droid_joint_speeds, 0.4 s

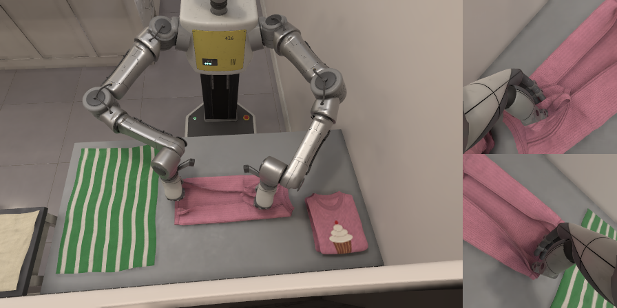R joints 70 50 -68 99 73 -82 61, 661 -176 838, -45 -2 -89, 89 3 -45, 14, tips 16 36 134, 25 66 135, 6 66 135, -11 66 131. L joints 95 43 -108 65 -71 56 -152, 708 146 845, -40 6 -91, -90 12 41, 17, tips 16 -34 134, 25 -67 135, 6 -67 135, -11 -68 131. Torso joints 626. Base. Camera 1014 -6 1844, -44 4 -89, 4 100 3

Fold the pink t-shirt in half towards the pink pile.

[-0.04, 0.09, -0.06, 0.20, -0.28, 0.17, 0.17, 0.75, -0.004, -0.020, 0.000, 0.000, 0.021, 0.000, 0.000, 0.022, 0.000, 0.000, 0.022, 0.000, 0.06, 0.08, -0.06, 0.22, -0.23, -0.26, 0.29, 0.72, -0.004, 0.020, 0.000, 0.000, -0.022, 0.000, 0.000, -0.022, 0.000, 0.000, -0.021, 0.000, 0.000, 0.000, 0.000, 0.000]
